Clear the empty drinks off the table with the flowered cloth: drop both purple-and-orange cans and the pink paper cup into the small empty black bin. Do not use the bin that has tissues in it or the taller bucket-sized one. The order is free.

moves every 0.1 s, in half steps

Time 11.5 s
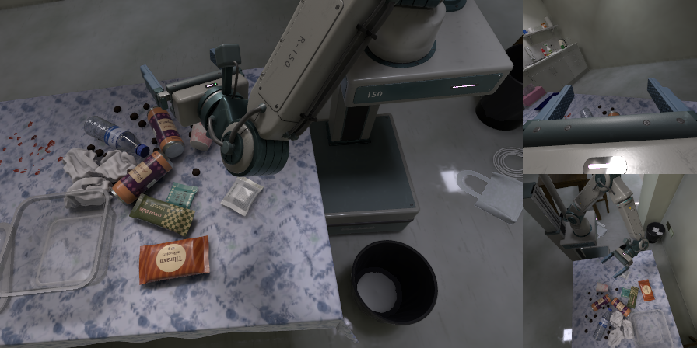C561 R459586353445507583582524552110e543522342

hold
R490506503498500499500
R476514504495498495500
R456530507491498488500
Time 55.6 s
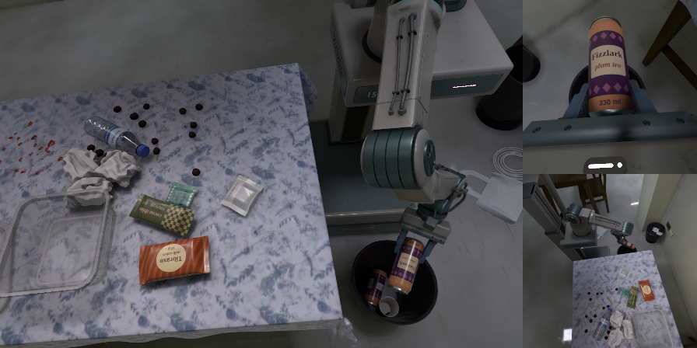C561 R581729304471578444411500546055e548614315

R519616503505500497500e615550497
R518616504e610556508
R515616502504500499500e611564520
R515612502504500499500e608566532
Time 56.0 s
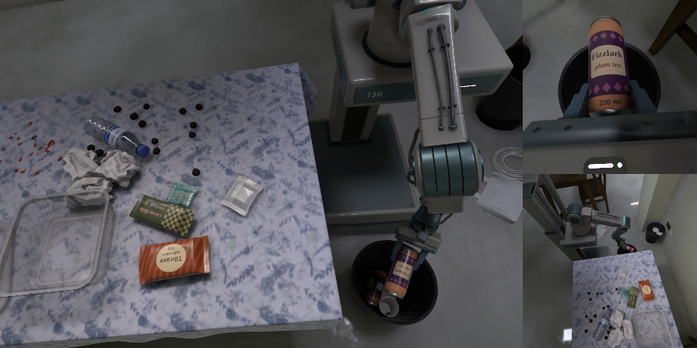C561 R584754305472580446411500546055e571626317

R513600501504500499500e597564538
R509576502e574550536
R507552502e551536530
R504526501e525516516
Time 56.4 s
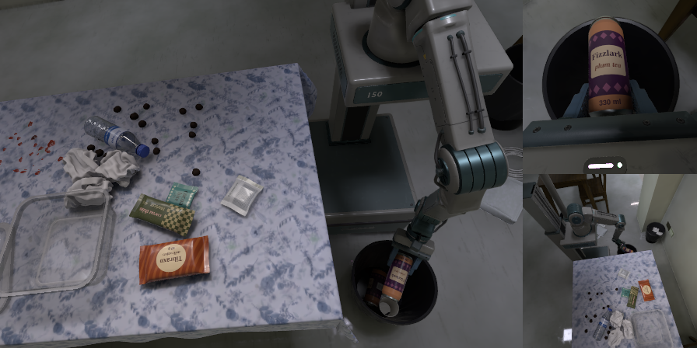C561 R586770305473581448411500546055e587637324

Re510504506
R500500500
hold
R498500501500500500534
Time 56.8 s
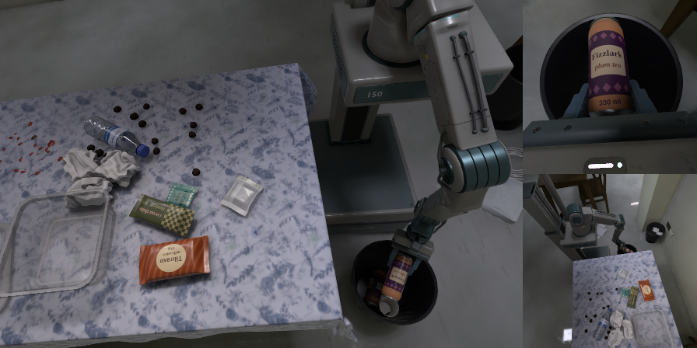C561 R587772305473581448411500546055e589638325

hold
hold
hold
hold
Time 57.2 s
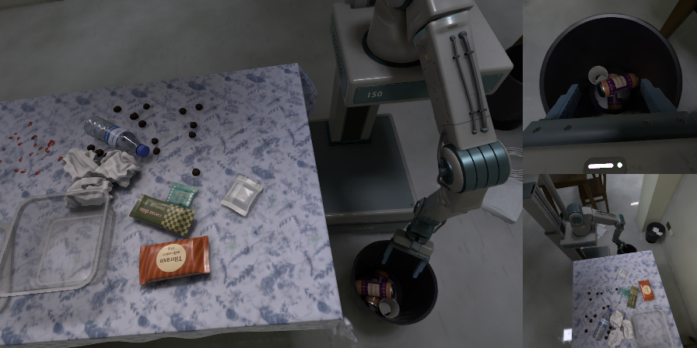C561 R586772305473581448411500546089e589637325

hold
hold
R502486501
R503472505
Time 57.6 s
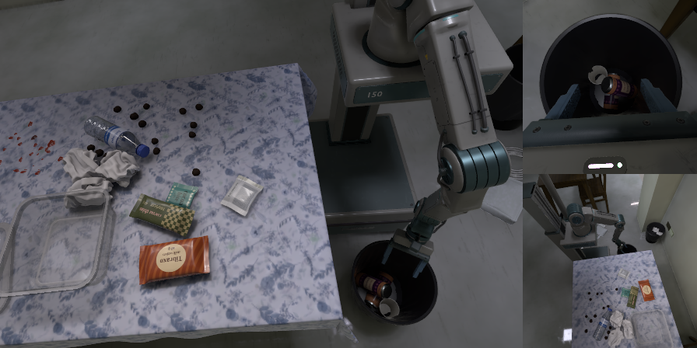C561 R586771305473581448411500546089e589637325

R504450509499500498500
R505432511
R507416513
R508408514
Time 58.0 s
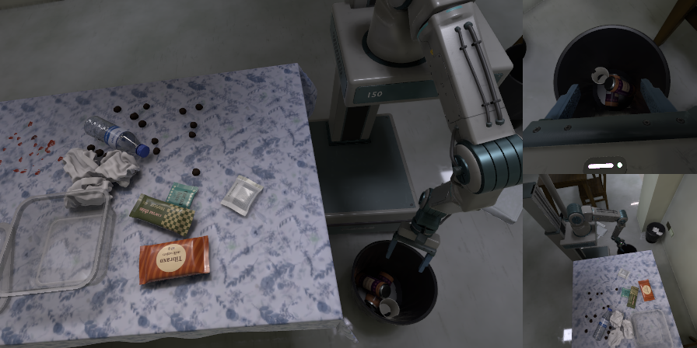C561 R587760307473581447411501546089e590625319

R506410515e501422473
R506422513e499434480
R505442511
R504460507
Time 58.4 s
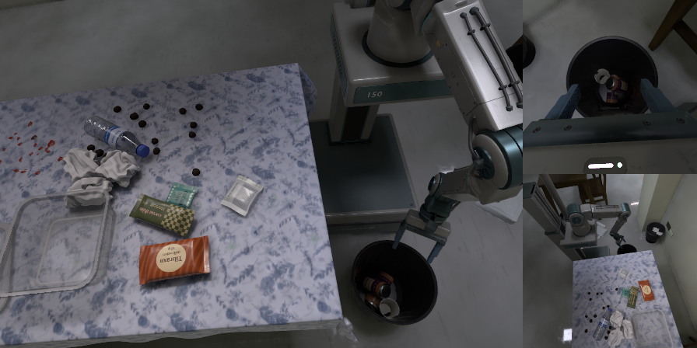C561 R589742310474581448411501546089e590611315

R501480504
hold
hold
hold
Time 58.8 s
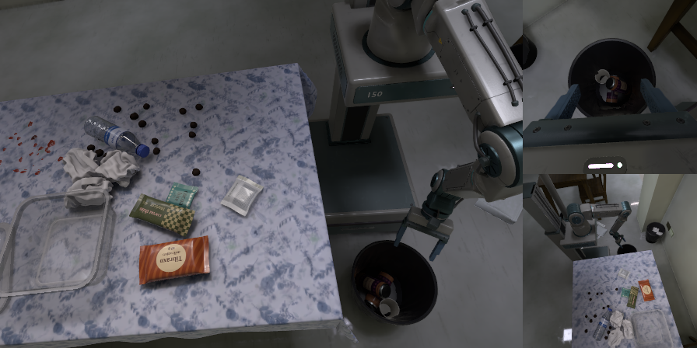C561 R589739311473581448411500546089e590609314

hold
hold
hold
hold
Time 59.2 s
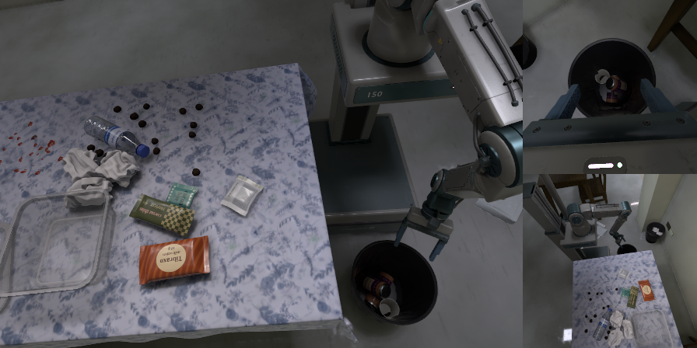C561 R589739311473581448411500546089e590609314

hold
hold
hold
hold
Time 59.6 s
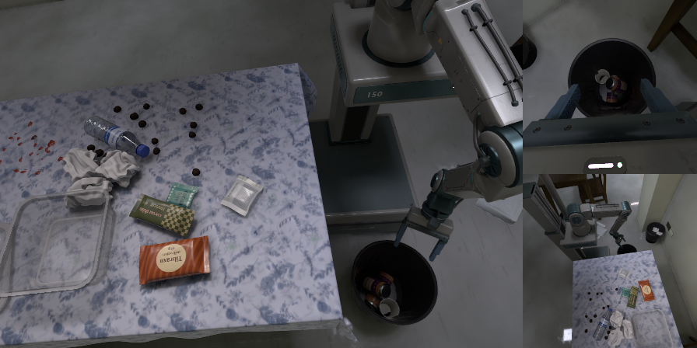C561 R589739311473581448411500546089e590609314

done
